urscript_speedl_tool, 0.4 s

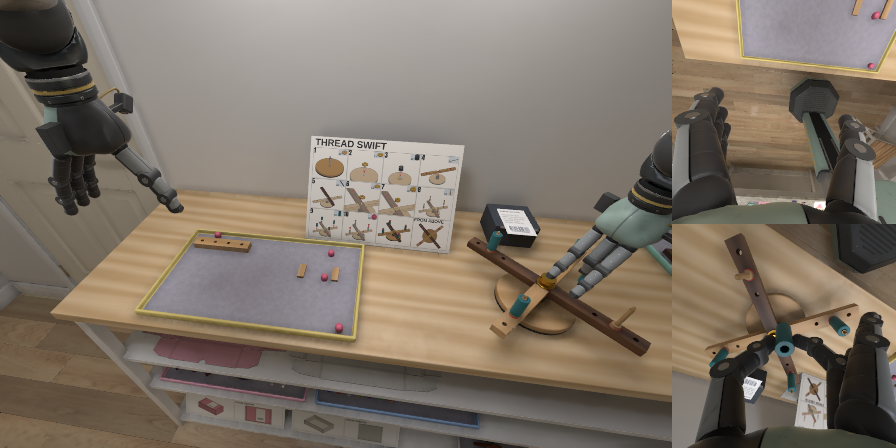R 475 412 370, -1 100 1, -92 0 -39, 15, tips 0 -17 144, 23 88 140, 0 16 146, -23 84 143. L -317 257 369, 0 100 0, 99 0 -12, 126, tips 0 76 145, 23 -74 147, 0 -74 147, -23 -74 147. Base. Camera 613, 0 64 77, 100 0 0

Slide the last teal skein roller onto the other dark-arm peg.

speedl(in_tool([0.000, 0.001, 0.000, 0.00, 0.00, 0.00]), a=5) # right
rq_move(253) # right
set_thumb([0.000, 0.000, 0.000]) # right
set_index([0.000, 0.000, 0.000]) # right
set_middle([0.000, 0.000, 0.000]) # right
set_ring([0.000, 0.000, 0.000]) # right
speedl(in_tool([0.000, 0.000, 0.000, 0.00, 0.00, 0.00]), a=5) # left
rq_move(0) # left
set_thumb([0.000, 0.000, 0.000]) # left
set_index([0.000, 0.000, 0.000]) # left
set_middle([0.000, 0.000, 0.000]) # left
set_ring([0.000, 0.000, 0.000]) # left
set_base([-0.022, -0.061, -0.219])
